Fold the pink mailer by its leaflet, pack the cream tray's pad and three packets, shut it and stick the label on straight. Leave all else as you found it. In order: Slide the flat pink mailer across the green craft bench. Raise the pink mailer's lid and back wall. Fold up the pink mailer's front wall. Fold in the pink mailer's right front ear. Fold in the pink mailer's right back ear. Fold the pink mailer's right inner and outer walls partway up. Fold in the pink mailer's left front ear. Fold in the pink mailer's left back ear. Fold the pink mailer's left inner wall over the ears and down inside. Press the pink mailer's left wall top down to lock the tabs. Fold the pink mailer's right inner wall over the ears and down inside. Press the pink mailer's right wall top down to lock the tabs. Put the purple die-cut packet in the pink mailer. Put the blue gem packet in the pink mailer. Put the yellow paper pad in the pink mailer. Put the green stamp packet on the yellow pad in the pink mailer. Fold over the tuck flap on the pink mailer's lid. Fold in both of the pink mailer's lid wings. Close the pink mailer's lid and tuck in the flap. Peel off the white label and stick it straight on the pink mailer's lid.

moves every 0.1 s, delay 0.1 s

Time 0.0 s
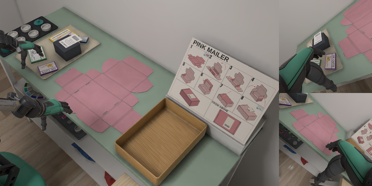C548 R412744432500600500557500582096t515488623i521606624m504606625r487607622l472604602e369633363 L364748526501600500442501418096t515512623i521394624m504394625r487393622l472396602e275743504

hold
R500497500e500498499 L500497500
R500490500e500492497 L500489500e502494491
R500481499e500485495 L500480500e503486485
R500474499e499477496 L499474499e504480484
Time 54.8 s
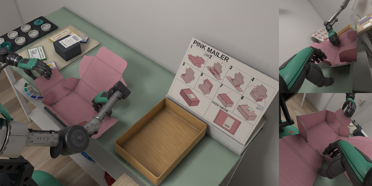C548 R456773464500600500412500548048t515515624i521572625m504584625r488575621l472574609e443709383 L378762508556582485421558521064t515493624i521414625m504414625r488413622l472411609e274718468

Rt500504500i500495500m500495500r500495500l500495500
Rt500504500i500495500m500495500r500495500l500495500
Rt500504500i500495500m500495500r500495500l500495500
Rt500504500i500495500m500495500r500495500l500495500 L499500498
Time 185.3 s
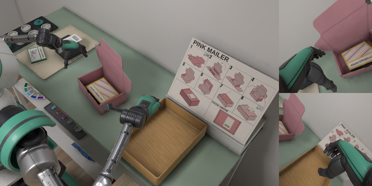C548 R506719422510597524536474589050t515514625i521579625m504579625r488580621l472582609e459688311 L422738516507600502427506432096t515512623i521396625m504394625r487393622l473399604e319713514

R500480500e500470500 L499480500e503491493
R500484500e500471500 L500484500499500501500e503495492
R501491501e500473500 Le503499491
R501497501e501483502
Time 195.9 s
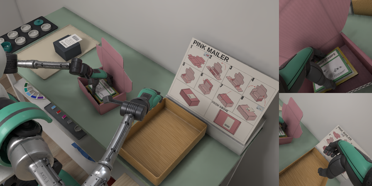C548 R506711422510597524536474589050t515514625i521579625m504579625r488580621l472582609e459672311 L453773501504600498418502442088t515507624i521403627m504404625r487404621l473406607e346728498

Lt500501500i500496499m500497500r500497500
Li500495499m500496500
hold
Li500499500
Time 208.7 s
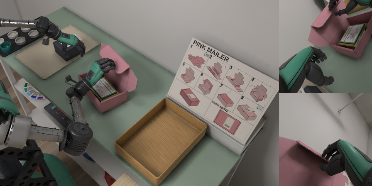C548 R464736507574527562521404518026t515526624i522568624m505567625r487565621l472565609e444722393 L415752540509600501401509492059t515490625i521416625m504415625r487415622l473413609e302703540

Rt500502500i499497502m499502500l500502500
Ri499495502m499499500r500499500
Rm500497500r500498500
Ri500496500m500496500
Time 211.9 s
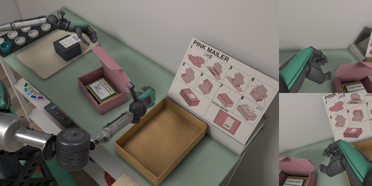C548 R500741469462557573589500546031t515525624i521569625m504573625r487570622l473572609e453681358 L436741556557557441428500431030t515476624i521431625m504431625r487430622l473428609e311714538

R499500501t500499500i500500501m500499500 L500500498
R492500508500501500500t500499500i500500501m500498500 L505500491500499500500
R484500516500502500500i500501500 L509500483500498500500
R480500521500502500500 L512499478500497500500
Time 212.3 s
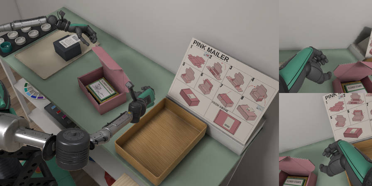C548 R499741470463557573589500545030t515525624i521569626m504571625r487570622l473572609e453681358 L436741555557557441428500430030t515476624i521431625m504431625r487430622l473428609e311714538

R480500521500502500500 L512499478
R479500521 L513500478500498500500
R481500519500502500500 L512500480500498500500
R488500512 L508499486500498500500e503499501
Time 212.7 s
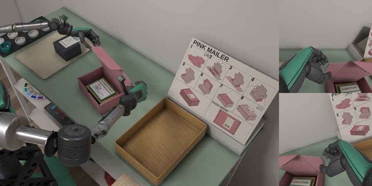C548 R490741479465557574590500543030t515524624i521569625m504569625r487570622l473572609e454680362 L442741546559557443430500428030t515476624i521431625m504431625r487430622l473428609e313714538

R495500505
hold
Rt500502500i500497500m500498500r500497500l500498500 Lt500497500i500503500m500503500r500503500l500503500
Rt500504500i500495500m500496500r500495500l500496500 Lt500495500i500505500m500505500r500505500l500505500
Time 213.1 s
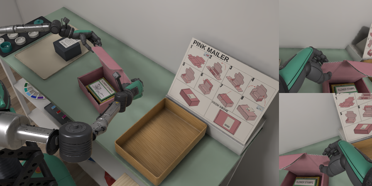C548 R487741482466557575591500542029t515525624i521569625m504569625r487569622l473572609e454680363 L444740542560557444432500427029t515476624i521431626m504431625r487430622l473428609e314714538

Rt500504500i500495500m500496500r500495500l500495500 Li500506500m500505500r500505500
Rt500504500i500494500m500495500r500495500l499495500 Lt500496500i500506500m500505500r500505500l500505500
Rt500504500i500494500m500495500r500495500l500495500 Lt500496500i500506500m500505500r500505500l500505500
Rt500504500i500494500m500495500r500495500l500495500 Lt500496500i500506500m500505500r500505500l500505500
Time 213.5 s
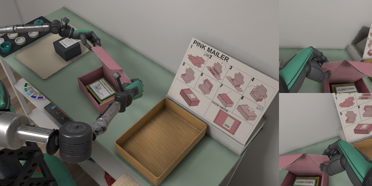C548 R487741482466557575591500542018t515530624i521562626m504563625r487563622l472566609e454680363 L444740542560557444432500427017t515470624i521439626m504438625r487437622l473435609e314714538

Rt500504500i500494500m500495500r500495500l500495500 Lt500496500i500506500m500505500r500506500l500506500
Rt500504500i500494500m500495500r500495500l500495500 Lt500496500i500506500m500505500r500501500l500505500
Rt500504500i500494500m500495500r500494500l500495500 Lt500496500i500506500m500505500l500506500
Rt500504500i500494499m500495500r500494500l500495500 Lt500496500i500506500m500506500l500506500
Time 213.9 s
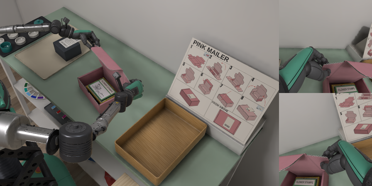C548 R487741482466557575591500542008t515534624i521555626m504558625r487558622l473561609e454680363 L444740542560557444432500427007t515466624i521445626m504443626r487440622l473441609e314714538

Rt500504500m500495500r500494500l500495500 Lt500495500m500506499l500506500
Rt500499500m500495500r500499499l500495500 Lt500495500m500501499
Rt500505498i500498499m500500499r501497499l500493500 Lt500496499i500504499m500502499r500501500l500505500
R499500500t501514495i499494498m500499498r501496498 Lt501488495i500508497m500504498r501502499l500505500
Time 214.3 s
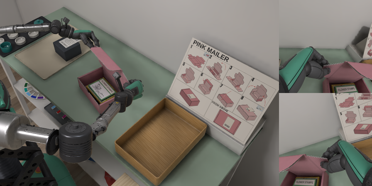C548 R487741482466557575591500542002t515535625i521551625m504552625r487554622l473554609e454680363 L444740542560557444432500427001t515463625i521448626m504446626r487439622l473447610e314714538

Rt502522492i499490496m501497498r501497499 Lt502481492i499513495m500507497r501503499
Rt503522492i499490496m501496498r501496498 Lt502479491i499514494m501508497r500503499
Ri499489495m500496498 Lt502479491i498514494
Ri499488495m500495498l500499500
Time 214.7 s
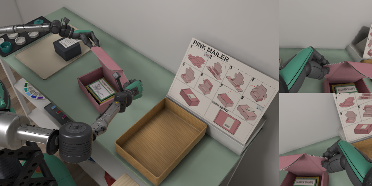C548 R487741482466557575591500542000t515538624i521550625m504553624r488554622l473550609e454680363 L444741542560557444432500427000t515461624i523450626m505447626r487443621l473451610e314714538

Rr500496498 Lt502479491m500507496r500501500
Ri498488495
Rt502520492
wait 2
L499500500
hold
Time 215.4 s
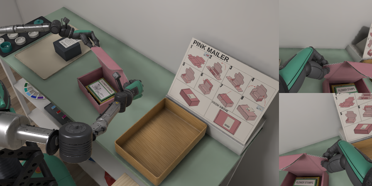C548 R487741482466557575591500542000t515538624i520550625m504552625r487553622l473549609e454680363 L444740542560557444432500427000t515461624i520449626m504447625r487443621l473452610e314714538

hold
hold
R495500498500508500500 L495502496500491500500
R490501497499517500500e497507488 L492502491500483500500
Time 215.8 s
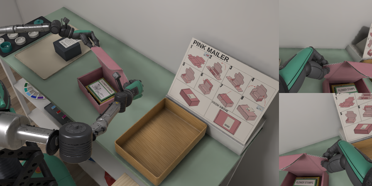C548 R487741482468557576592500539000t515538624i520550625m504552625r487553622l473549609e454680363 L443741542562557446435500424000t515461624i520449626m504447625r487443621l473452610e313714538

R485501496499523500500e497516488 L490502486501478500500e488526484
R482502497499526500500e498524493 L492502484500474500500e496543474
R480502500500528500500e499529502 L493502483500472500500t504480492i499515494r500502500e504546469
R480502503500526500500e501530512 L496502482500473500500e511541470
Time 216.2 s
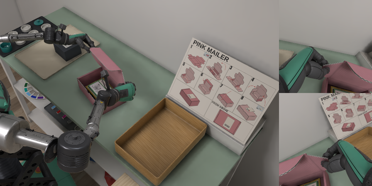C548 R483741480493557582600499509000t515538624i520550625m504552625r487554622l473549609e453685359 L440741538575558467459500409000t514460623i520449626m504447626r487443621l473452610e309722533

R480502506500522500500e502528520 L499502481500477500500
R481502509500519500500i499487494m500495497r501497499e502527525 L501503481499480500500
R481502511500517501500e501526528 L504503481499483500500r500502500
R483503513500515501500i499485493r500500501e499525531 L506503481499485500500
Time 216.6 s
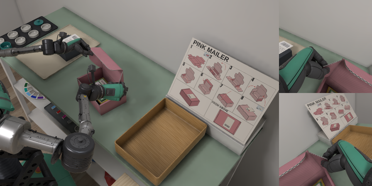C548 R477741481519557580597499478000t515539624i520551626m504551624r488551621l473549609e453696364 L439741533582557492490501401000t515461624i517449626m504448625r487445621l473452610e314736522

R484503514499514500500t502519493i500484493r500499500e497526532 L508503481500486500500
R485505512499512500500i502485494m500497499e495526530 L507504482500487500500t503479491m500504498r500502499
R485507509500510501500e493526523 L504506484499490501500
R482509503t496519492i495485493m500499500r500499499e491524509 L496511484
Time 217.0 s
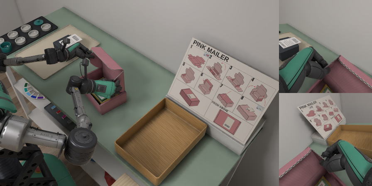C548 R472742483534558574591499458000t520539624i525554626m504549623r488550621l473549609e452706376 L440741527582557509510501401000t516462624i517448626m504449624r487447621l473452610e324743514

R480514497e490523497 L490516485t501479491i503517493m500503499
R479519493500497500500t495517493i495483493e489522489 L486521486499502500500
R482523492500496501500e488522486 L486524487499503500500
R485526492499495501500m501495497e488520485 L488526489499504501500
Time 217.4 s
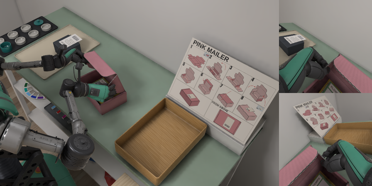C548 R465748480537557574590499456000t516540623i518556627m503553625r488549620l473549609e447717375 L434747522582556511512501401000t515461624i516447626m503448625r487448620l473452610e319745511

R488524493t499515494i501479491e489517486 L491525492t500480492i503519493
R492516497500497501500e493510492 L496516495498503501500
Ri501481492e497504496
R498503503m500497498 L502504499
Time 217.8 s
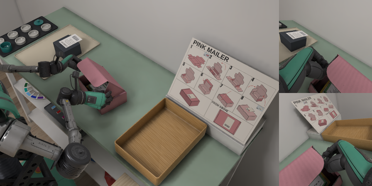C548 R462754477535557574591499458000t518538624i523555627m504551624r488549620l473549609e444722371 L431753520582557509510501401000t516462624i519447626m503449625r487448620l473452610e314745510

hold
R499501503t497511496i499488496m500498499 Lt497481493i500516494m501501500
R500499502t500503499i500497499m500499500 Lt496485494i501514495m501500500r500499501
R501497500t501499500i501500500m500501500r500501500l500501500 Lt496487495i501512495m500499500
Rt501499500i500501500r500502500l500502500 Lt496489496i501511496
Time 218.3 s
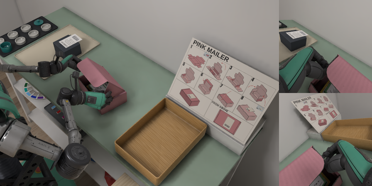C548 R462754477535557574591499458002t517537624i522556627m504552624r488549620l473549609e445722370 L431753520582557509510500401000t517463624i521447626m504449625r487448621l473452610e314745510

R497497498t500498500i500501500m500502500r500503500l500503500 Lt494490497i499509497m500502499
R488497491t500498500i500502500m500503500r500503500l500503500
R481496482499498501500t500497500i500502499m500503500r500503500l500503500 Lt495490497
R483494475496494501500t499492500i500506497m500510501r500509500l500512500 Li500507498
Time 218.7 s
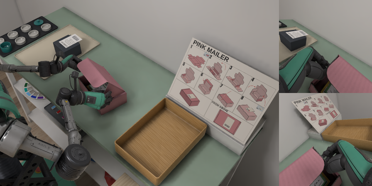C548 R461753475534557575591500459006t518535624i522559627m504554624r488552620l473552609e444721369 L431753520582557508510500400000t516465625i521448626m504450624r487447621l473452610e314745510

R492489472493488501500t498486500i499516498m500515501r500515501l499517500 Li500506498
R504485471489482501500t497480499m500514501r500519502l499520500 Lt496490497
R513479475486477499500t496479498i499518500m500514501r500520502l500520500 Li499504499m500499501
R516474488485473495500i499513500m500515500l499518500 Lt497491497m500499500
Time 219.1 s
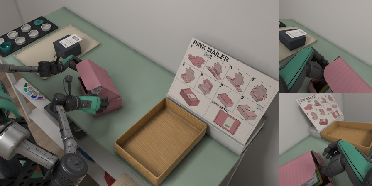C548 R456749465522564573596498473036t517519625i522572625m504567625r488567621l472568610e444714355 L432753519582557507509500400000t515465625i522449626m504451624r487447621l473452610e314745510

R515471501486472491500t500495500m500513500r500512500l501512500
R515470510486472488500t500503501m500509500l500506499 Lm500501499
R513471514487473486500t501505501i500501500 Li500505498
R510472518487473485500 Lm500500501
